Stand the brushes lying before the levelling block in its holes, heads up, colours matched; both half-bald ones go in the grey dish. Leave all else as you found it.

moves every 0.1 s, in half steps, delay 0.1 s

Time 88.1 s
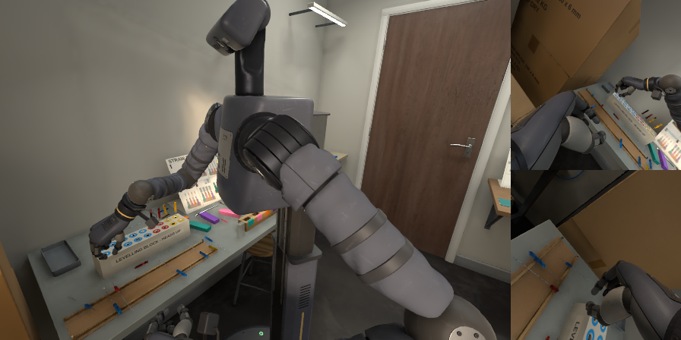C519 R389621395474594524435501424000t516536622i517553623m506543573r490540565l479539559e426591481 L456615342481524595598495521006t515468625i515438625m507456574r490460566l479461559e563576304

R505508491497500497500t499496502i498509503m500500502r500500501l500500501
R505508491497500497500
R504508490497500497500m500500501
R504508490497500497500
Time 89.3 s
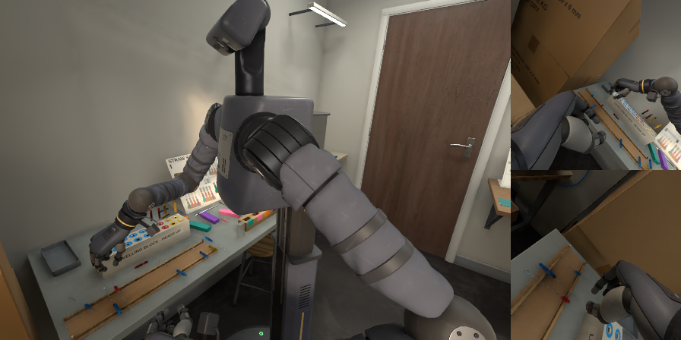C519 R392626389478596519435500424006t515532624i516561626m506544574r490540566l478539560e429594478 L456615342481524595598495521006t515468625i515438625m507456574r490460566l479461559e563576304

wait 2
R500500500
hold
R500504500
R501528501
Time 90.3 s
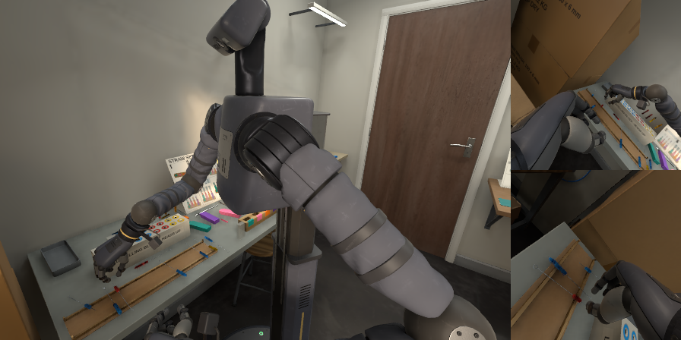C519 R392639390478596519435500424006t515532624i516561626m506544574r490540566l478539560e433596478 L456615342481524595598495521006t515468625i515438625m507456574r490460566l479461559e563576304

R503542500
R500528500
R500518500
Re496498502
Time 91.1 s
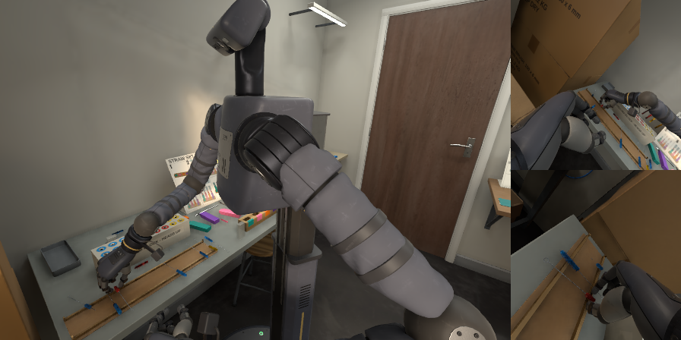C519 R392646390477596519435500424005t515532624i515561626m506544574r490540566l478539560e434597479 L456615342481524595598495521006t515468625i515438625m507456574r490460566l479461559e563576304

Rt501505500i501494500
Ri501496499l500500499
Rt500502499i500497499m500500498r500500499
Rt500503499i500497499r500500498l501501498
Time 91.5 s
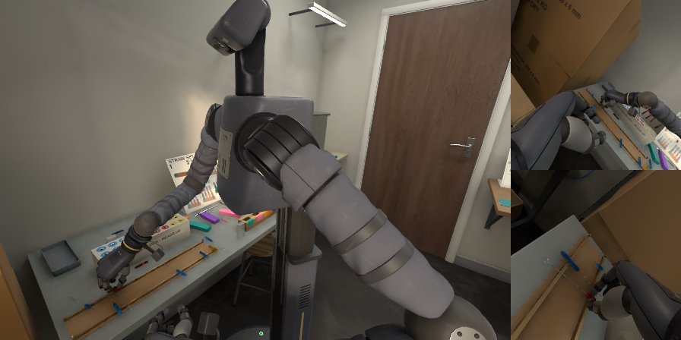C519 R392646390478596519436500424000t515536625i516557626m506544574r490540566l478539559e434597478 L456615342481524595598495521006t515468625i515438625m507456574r490460566l479461559e563576304

Rm500500498
hold
R499502501m500500499r500500499
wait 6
R499498501
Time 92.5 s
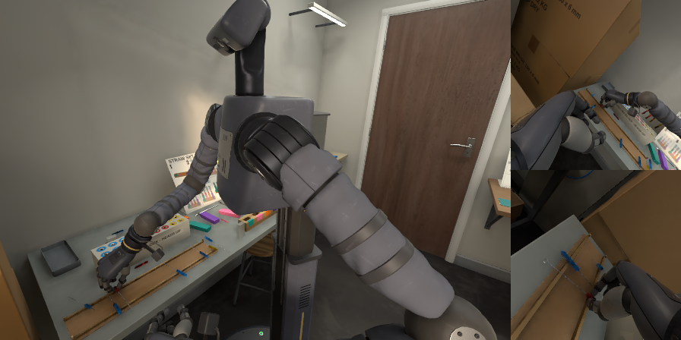C519 R392646390478596519436500424000t515537624i516557626m506544572r490540564l479540558e434597478 L456615342481524595598496521006t515468625i515438625m507456574r490460566l479461559e563576304

R499492501
R500484500
R500474500
R500464500
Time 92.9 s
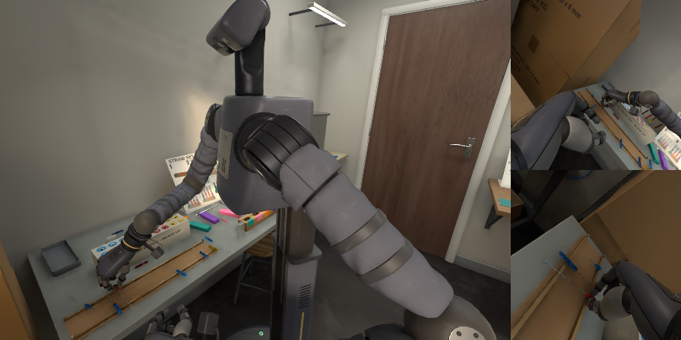C519 R392643390478596519435500424000t515537624i516557626m506544572r490540564l479540558e434596479 L456615342481524595598495521006t515468625i515438625m507456574r490460566l479461559e563576304

R500462500
R500476500
hold
hold
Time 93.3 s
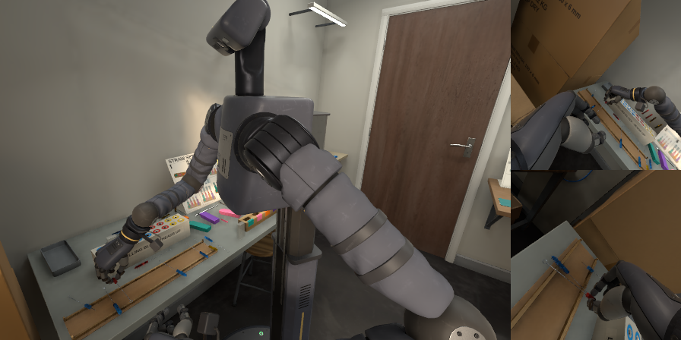C519 R392638390478596519435500424000t515537624i516557626m506544572r490540564l479540558e432595479 L456615342481524595598495521006t515468625i515438625m507456574r490460566l479461559e563576304

hold
R492476503
R479450508
R454434517501502501500
R431434526
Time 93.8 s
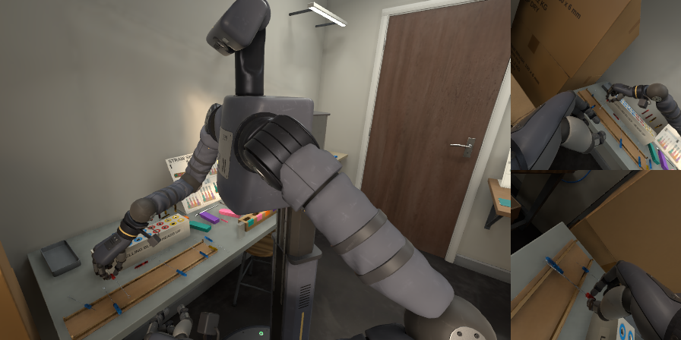C519 R389631391477596519435500424000t515537624i516557626m506544572r490540564l479540558e428593480 L456615342481524595598496521006t515468625i515438625m507456574r490460566l479461559e563576304

R415442535503502503500
R406458544503504503500
R402474548e467458526
R401484549500502503500
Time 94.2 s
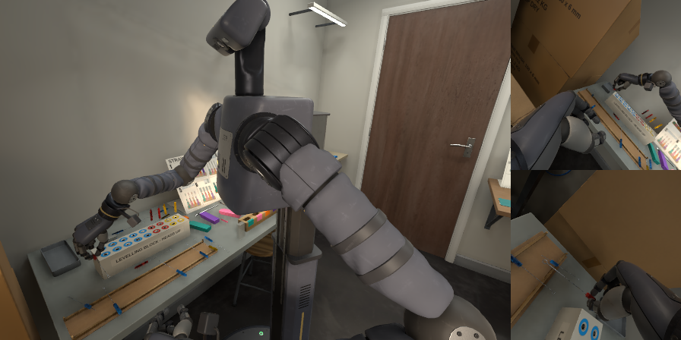C519 R371620399477595521434501425000t515537624i516557626m506544572r490540564l479540558e420584484 L456615342481524595598495521006t515468625i515438625m507456574r490460566l479461559e563576304

R401496552502502504500
R401506552502502504500
R402514554
R404520552500502503500
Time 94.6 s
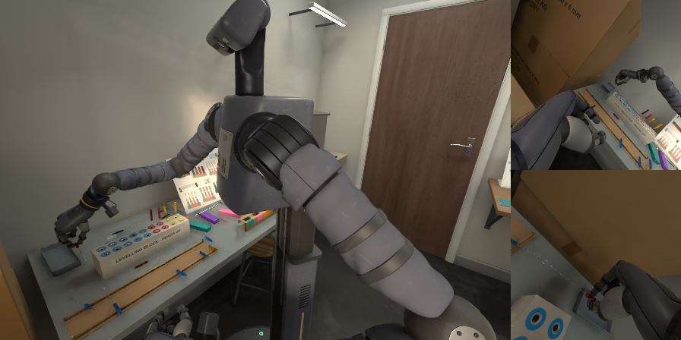C519 R349620410475594523433500426000t515537624i516557626m506544572r490540564l479540558e416579487 L456615342481524595598495521006t515468625i515438625m507456574r490460566l479461559e563576304

R407526555503502503500
R408532553
R412538552502500504500
R418542549
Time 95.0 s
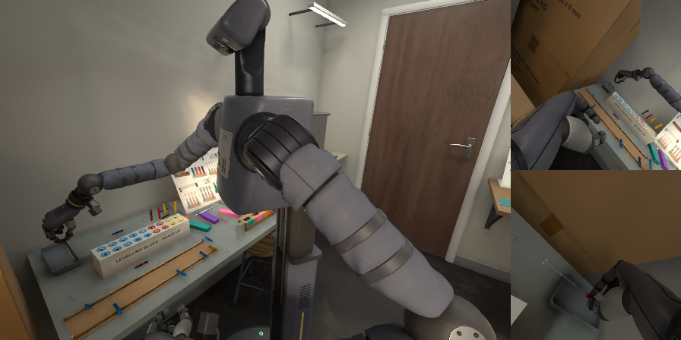C519 R327627423474593525432500427000t515537624i516557626m506544572r490540564l479540558e412576485 L456615342481524595598495521006t515468625i515438625m507456574r490460566l479461559e563576304

R426544543500502503500
R437546537
R457542525
R476532513
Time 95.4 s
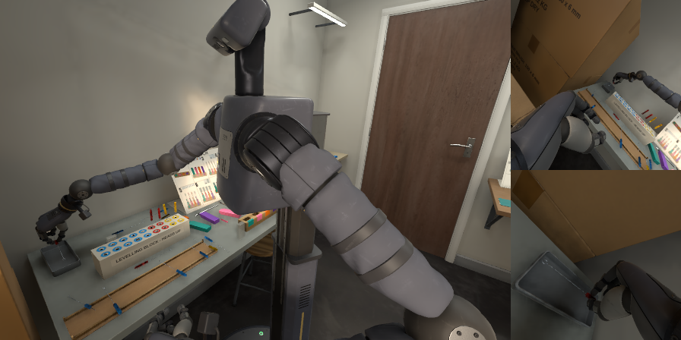C519 R314635431474593525431500428000t515537624i516557626m506544572r490540564l479540558e408575478 L456615342481524595598495521006t515468625i515438625m507456574r490460566l479461559e563576304

R492518503501500501500
hold
hold
hold
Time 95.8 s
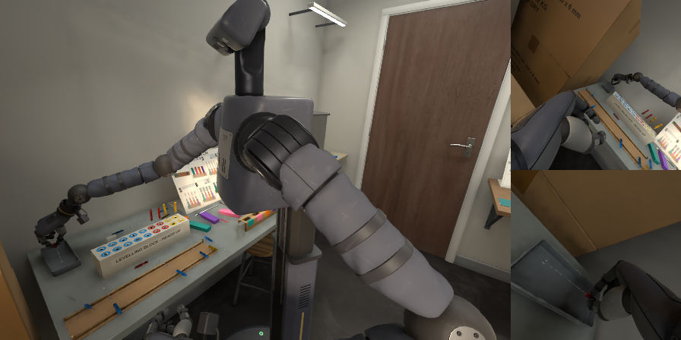C519 R312639432473593525431500428000t515537624i516557626m506544572r490540564l479540558e408575476 L456615342481524595598495521006t515468625i515438625m507456574r490460566l479461559e563576304

hold
hold
R503518503
R504536504
R504538504
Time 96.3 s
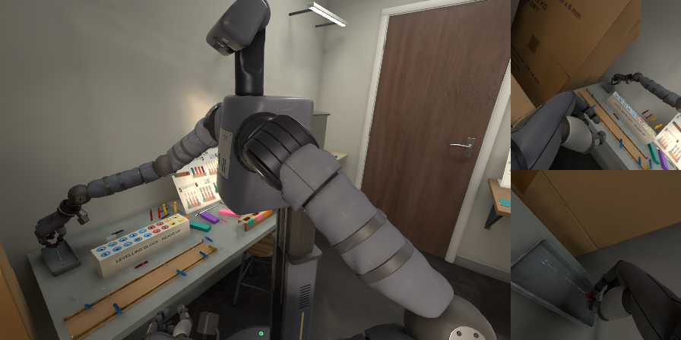C519 R312641432473593525431500428000t515537624i516557626m506544572r490540564l479540558e408576475 L456615342481524595598495521006t515468625i515438625m507456574r490460566l479461559e563576304

R500530503
R500520500
R501512499
hold
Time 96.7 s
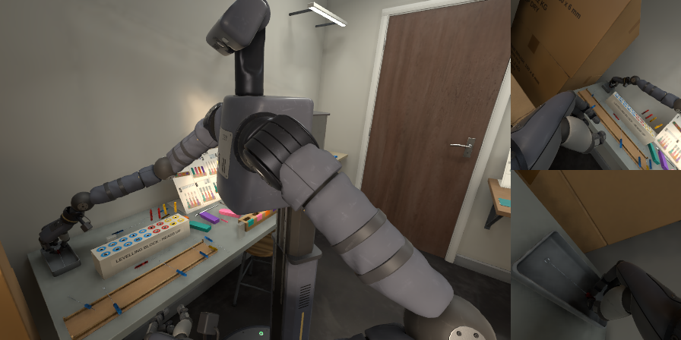C519 R313647433473593525431500428000t515537624i516557626m506544572r490540564l479540558e409578473 L456615342481524595598495521006t515468625i515438625m507456574r490460566l479461559e563576304

hold
hold
Rt500501500i500499500
Rt499500500i500499500
Rt500498500i500501500
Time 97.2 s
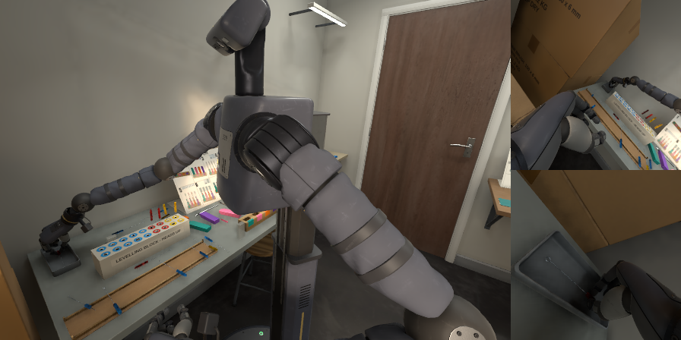C519 R313647433473593525431500428000t515536624i516557626m506544572r490540564l479540558e409578473 L456615342481524595598495521006t515468625i515438625m507456574r490460566l479461559e563576304

Rt500497500i500503500
Rt500496500i499505500
hold
Rm500500501r500500501l500500501
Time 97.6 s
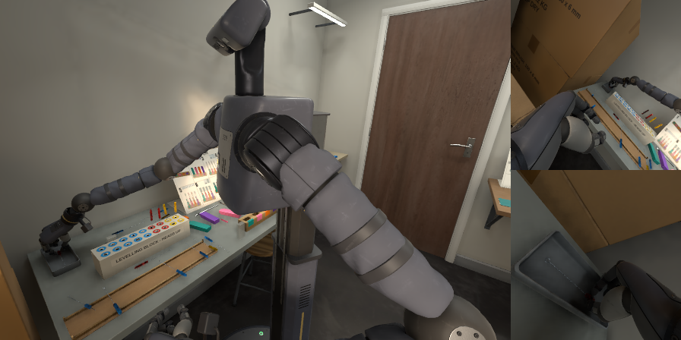C519 R313647433473593525431500428004t514533624i515561626m506544572r490540564l479540558e409578473 L456615342481524595598495521006t515468625i515438625m507456574r490460566l479461559e563576304

Rm500500502r500500502
hold
Rl500500501
Rm500500501
hold
R504492496499498499500
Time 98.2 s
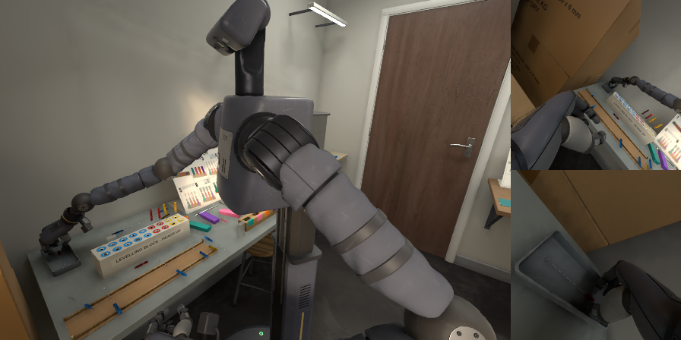C519 R313647433473593525431500428006t515532624i515562626m507544574r490540566l479540559e409578473 L456615342481524595598495521006t515468625i515438625m507456574r490460566l479461559e563576304

R515476487497496497500
R533462471496494493500
R557458452494490489500
R573460437493486485500
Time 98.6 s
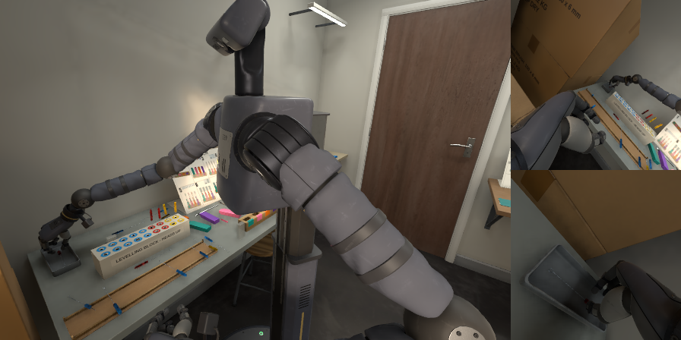C519 R320641427476595521435500424006t515532624i515562626m507544574r490540566l479540559e410577478 L456615342481524595598495521006t515468625i515438625m507456574r490460566l479461559e563576304

R580466430491486483500e506496522
R583470427491486483500
R584472426491486483500
R587474425490486485500
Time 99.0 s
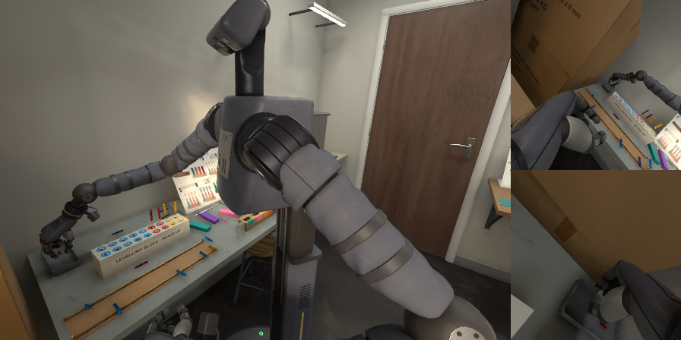C519 R337634411485598513443502418006t515532624i515562626m507544574r490540566l479540559e412577482 L456615342481524595598495521006t515468625i515438625m507456574r490460566l479461559e563576304

R588476424490486485500
R587478425490486488500
R586478424491488489500
R587480425493490490500
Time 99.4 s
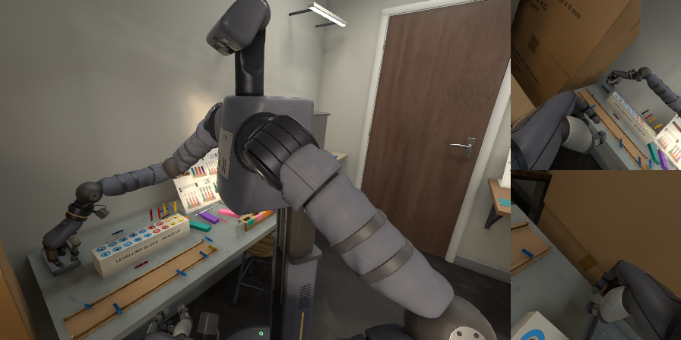C519 R356629395493600505452501412006t515532624i515562626m507544574r490540566l479540559e414580480 L456615342481524595598495521006t515468625i515438625m507456574r490460566l479461559e563576304

R588480424494492492500
R586484427496494493500
R580488433
R565498446
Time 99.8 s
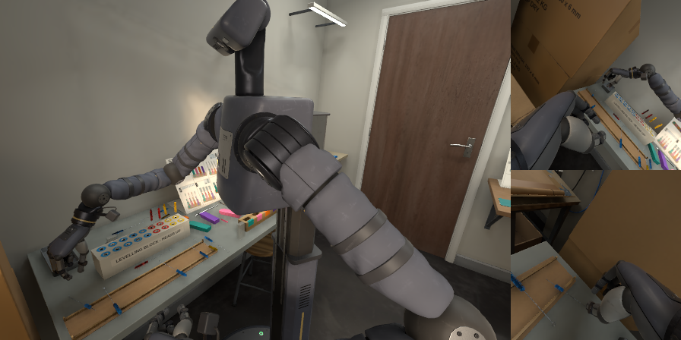C519 R375626379497600502456500410006t515532624i515562626m507544574r490540566l479540559e416585474 L456615342481524595598495521006t515468625i515438625m507456574r490460566l479461559e563576304

R546508461
R525510477
hold
hold
